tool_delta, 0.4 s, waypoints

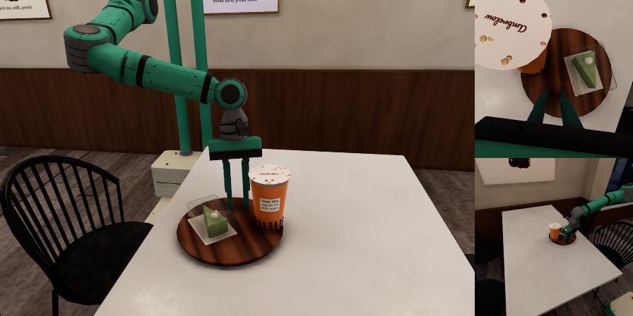R -13 470 712, 3 96 -27, -99 0 -10, 30. Camera 1249, -1 43 90, 100 3 0

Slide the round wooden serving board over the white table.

R498500495500498500500
